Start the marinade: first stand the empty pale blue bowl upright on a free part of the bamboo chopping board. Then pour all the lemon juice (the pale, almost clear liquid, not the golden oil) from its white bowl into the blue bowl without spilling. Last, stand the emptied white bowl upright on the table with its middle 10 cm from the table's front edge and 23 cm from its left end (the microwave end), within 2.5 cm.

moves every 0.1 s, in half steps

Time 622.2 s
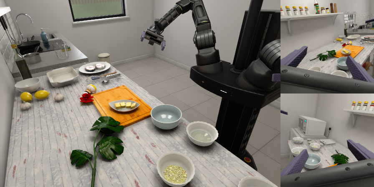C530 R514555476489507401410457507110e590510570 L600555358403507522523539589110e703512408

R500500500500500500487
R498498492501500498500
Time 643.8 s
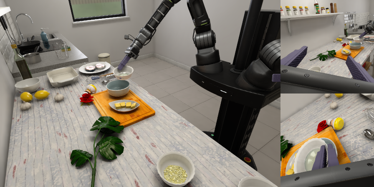C530 R460594493435566462467520592007e566490518 L600555358403507522523539589110e703512408

R453494568510514505500e483506476
R467496551507512504500
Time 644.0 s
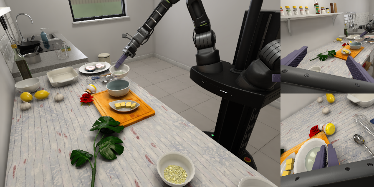C530 R455593500432566468471516594007e564491516 L599555358403507522523539589110e703512408

R477496536505510503500
R483494526504506501500
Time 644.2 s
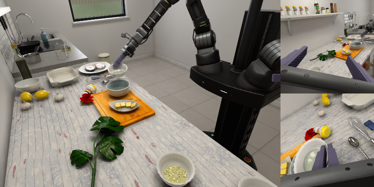C530 R453593503430566471474514596007e563492514 L600555358403507522523539589110e703512408

R490496515502502501500
hold
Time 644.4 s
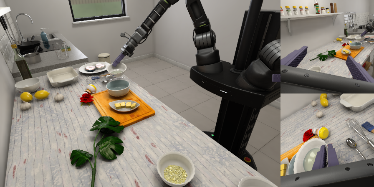C530 R452593505430566473475513596007e562492514 L599555358403507522523539589110e703512408

hold
hold
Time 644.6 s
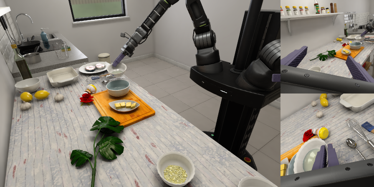C530 R452593505430566473475513596007e562492514 L600555358403507522523539589110e703512408

R502498499
hold
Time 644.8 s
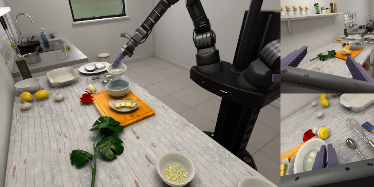C530 R452593505430566472475513596007e562492514 L600555358403507522523539589110e703512408

R504498499
hold
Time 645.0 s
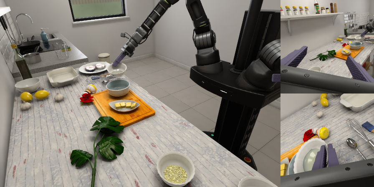C530 R452593504430566472474513596007e562492514 L599555358403507522523539589110e703512408

R502500499
hold
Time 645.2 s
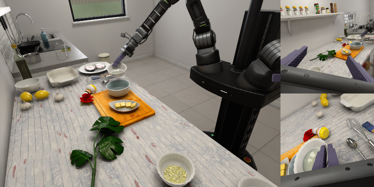C530 R452593504430566472475513596007e562492514 L600555358403507522523539589110e703512408

hold
hold
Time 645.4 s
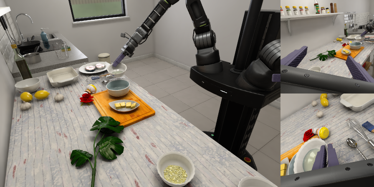C530 R452593504430566472475513596007e562492514 L599555358403507522523539589110e703512408

hold
hold
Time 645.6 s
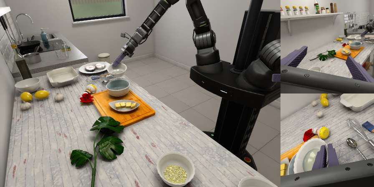C530 R452593504430566472475513596007e562492514 L600555358403507522523539589110e703512408

hold
hold
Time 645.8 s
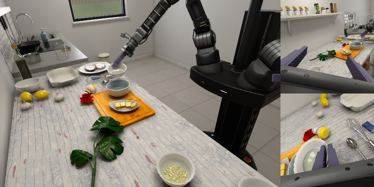C530 R452593504430566472475513596007e562492514 L600555358403507522523539589110e703512408

hold
R500496500504500501500
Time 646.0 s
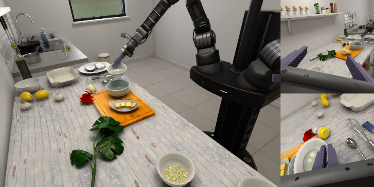C530 R452593504430566473475512596007e562492514 L599555358403507522523539589110e703512408

R502494499509500502500
R503492497517502501500
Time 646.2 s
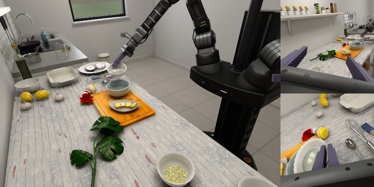C530 R452593504429567476475507596007e563492514 L599555358403507522523539589110e703512408

R503490495526502503500
R502488491530500504500
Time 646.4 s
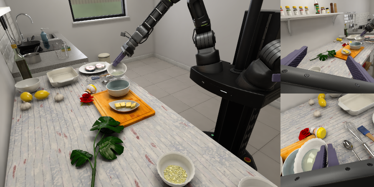C530 R453592503428568484475496597007e565491512 L600555358403507522523539589110e703512408

R502490491530500502500
R502492491526500503500
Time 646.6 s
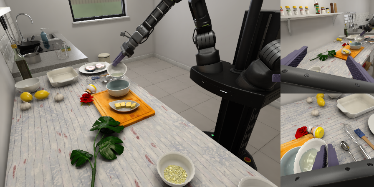C530 R453591502428569492475485596007e567490507 L600555358403507522523539589110e703512408

R502492491524500503500
R501490489523500502500
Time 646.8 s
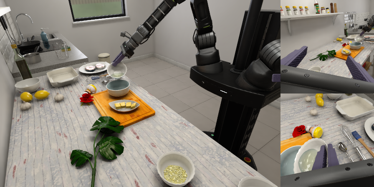C530 R453590501427569498475476594007e568491498 L599555358403507522523539589110e703512408

R501490489523500502500
R501490489522500504500
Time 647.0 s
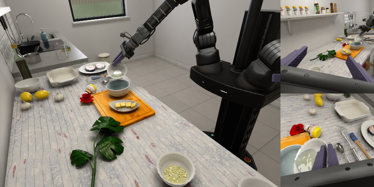C530 R453589499427568504475467591007e569491493 L600555358403507522523539589110e703512408

R502490487522500504500
R502490487523500502500
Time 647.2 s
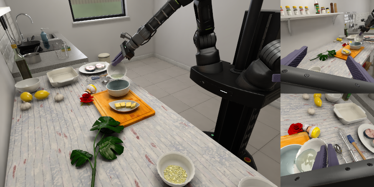C530 R453588498426566511476459588007e571493485 L600555358403507522523539589110e703511408

R502488487523500502500
R502488487521500502500
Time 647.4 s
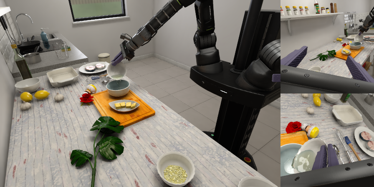C530 R453587496425564517476451584007e573494482 L600555358403507522523539589110e703512408

R502486485523500502500
R501488483523500502500
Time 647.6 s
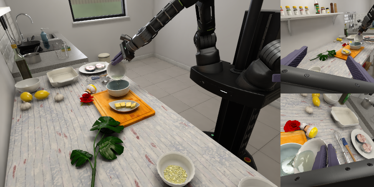C530 R453586495425563521476445580007e574495480 L600555358403507522523539589110e703512408

R502488485523500502500
R503488482524500503500
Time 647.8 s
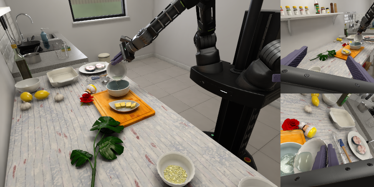C530 R453584492425559528477435573007e574496477 L600555358403507522523539589110e703512408

R503488480526500503500
R504490478528500502500
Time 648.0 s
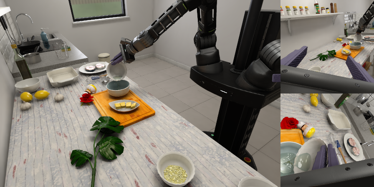C530 R454583490424555534478428566007e575498473 L600555358403507522523539589110e703512408

R503488476530500504500
R502486472532500503500
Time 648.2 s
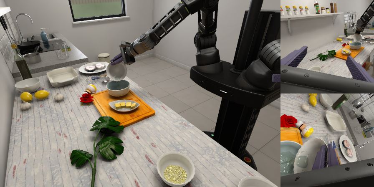C530 R454582488423551539478422559007e576501469 L600555358403507522523539589110e703512408

R504488470534500503500
R504492472534500503500
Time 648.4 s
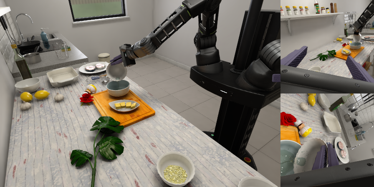C530 R454581483423543547479413545007e576504465 L600555358403507522523539589110e703511408

R503494474530500504500
R501496483521500502500
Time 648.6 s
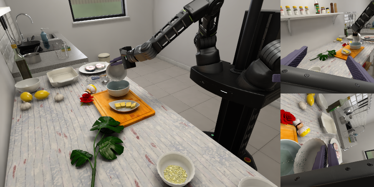C530 R455580480422536551481408535007e576508460 L600555357403507522523539589110e703511408

R502496491513500500500
R501498498
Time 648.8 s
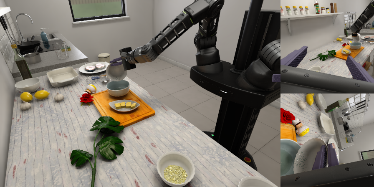C530 R455580479422534553481407532007e576510459 L600555358403507522523539589110e703511408

hold
R501498504501500502500
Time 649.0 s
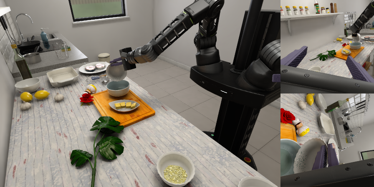C530 R455580479422534553481407532007e576510458 L600555358403507522523539589110e703512408

hold
hold
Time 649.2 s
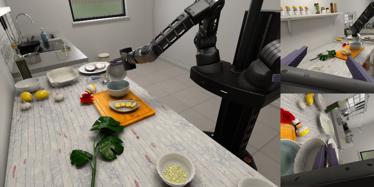C530 R455580479422534553481407532007e576510458 L600555358403507522523539589110e703512408

hold
hold
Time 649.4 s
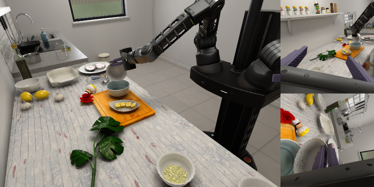C530 R455580479422534553481407532007e576510458 L600555358403507522523539589110e703512408

R499500504
R498498507
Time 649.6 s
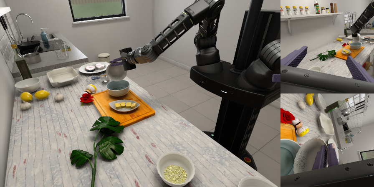C530 R455580479422534553481407532007e576510458 L600555358403507522523539589110e703512408

hold
hold
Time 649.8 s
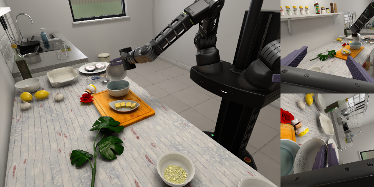C530 R454580479422534553481407532007e576510458 L600555358403507522523539589110e703512408

hold
R500500508496500499500e505496503
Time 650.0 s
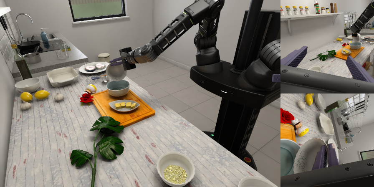C530 R454580479422534553481407532007e576510458 L600555358403507522523539589110e703512408

R500500513489500499500e505488509
R500498521480500497500e502476522
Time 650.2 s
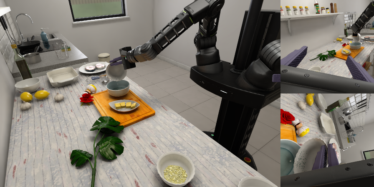C530 R454580481422537551481409537007e577509459 L600555357403507522523539589110e703512408

R500500527474500497500e500468535
R499502534470500496500e498464544
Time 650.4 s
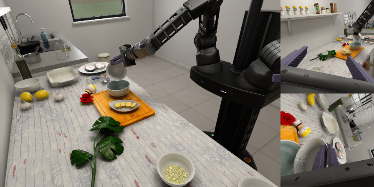C530 R454581484423544546479414547007e577506463 L600555358403507522523539589110e703512408

R498504536466500497500e497462549
R497506534464500498500e496464549
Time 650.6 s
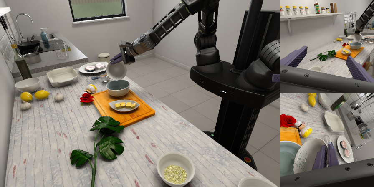C530 R454581488423550540479422558007e576501468 L600555358403507522523539589110e703512408

R497508534463500496500e494468552
R497508534463500496500e493470554
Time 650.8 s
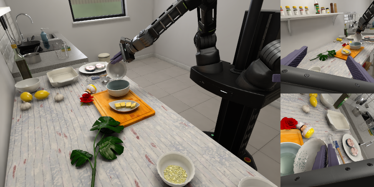C530 R453582491424557532477431569007e576498474 L600555358403507522523539589110e703512408

R501508525465498495500
R519510488469494494500
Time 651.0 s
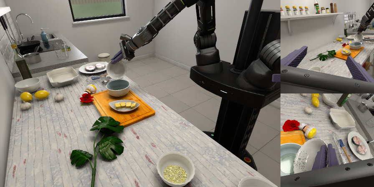C530 R454583493425562523475441577007e575495480 L600555358403507522523539589110e703512408

R541512448477492492500
R555512424481488491500
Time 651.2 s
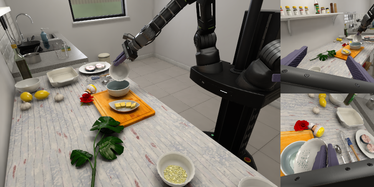C530 R459585485426566515471448580007e577492485 L600555358403507522523539589110e703512408

R558512412483486490500
R561512407483486490500
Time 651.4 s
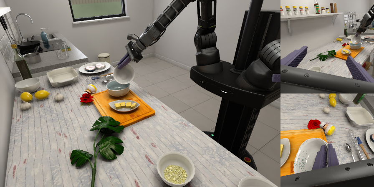C530 R466586475428569507464455582007e579490489 L600555358403507522523539589110e703512408

R561510407483486490500e515488531
R561510407482486489500e512490528
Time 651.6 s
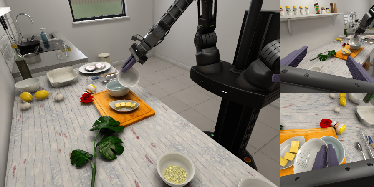C530 R473588464430572498459462583007e582488493 L600555358403507522523539589110e703512408

R561510407482486489500e507492525
R559508408483486490500
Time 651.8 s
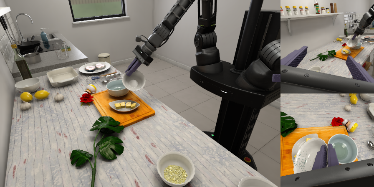C530 R479589454434574490453469583007e583487495 L600555358403507522523539589110e703512408

R559508408483484490500
R561510409483484490500
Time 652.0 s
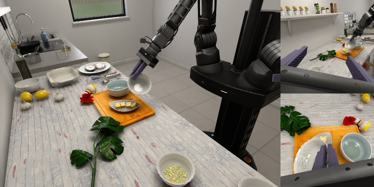C530 R486590443437575481447476581007e583487496 L600555358403507522523539589110e703512408

R561510409482486489500
R561508407482486489500
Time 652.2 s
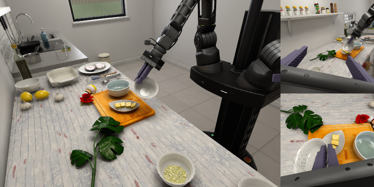C530 R493591433441576473442484580007e583487496 L600555358403507522523539589110e703512408

R559508408481486491500
R559508408481486491500
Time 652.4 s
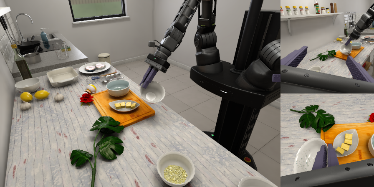C530 R500592422445576464437491577007e583487494 L600555358403507522523539589110e703512408

R561508407483486490500
R559508408483486490500
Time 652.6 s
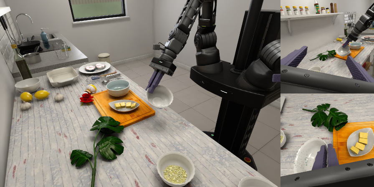C530 R506593411450575457433498574007e583488492 L600555358403507522523539589110e703512408

R559508408483484490500
R561508409483484490500
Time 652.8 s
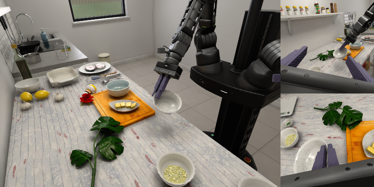C530 R511594403454574451430504571007e582489488 L600555358403507522523539589110e703512408

R559508410483486490500
R561506409483486490500
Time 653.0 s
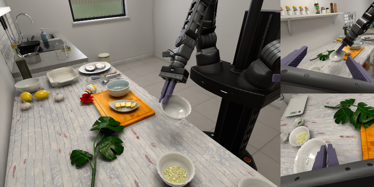C530 R520595390461572443426512566007e583491484 L600555358403507522523539589110e703512408

R559506410483486490500
R559506408483486490500
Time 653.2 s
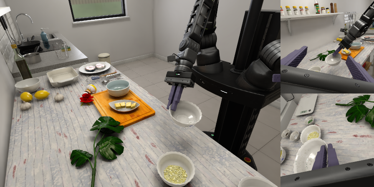C530 R527596380467570436423519561007e583493479 L600555358403507522523539589110e703512408

R559506408483486490500e497524455
R559506410483486490500e497526455
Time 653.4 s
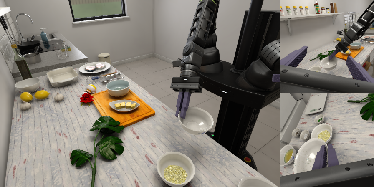C530 R533597369473567431421525556007e583496474 L600555358403507522523539589110e703511408

R560510412483486490500e501532452
R555524417483488492500e504542443
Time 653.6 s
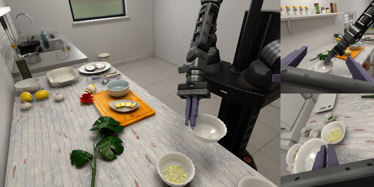C530 R540599359479563425419532550007e583499469 L600555358403507522523539589110e703511408

R549544425483488492500e508552435
R536568446488490495500
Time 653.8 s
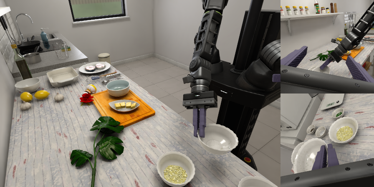C530 R545605351484560421418536545007e583505461 L600555358403507522523539589110e703512408

R520582469493494498500
R509576487
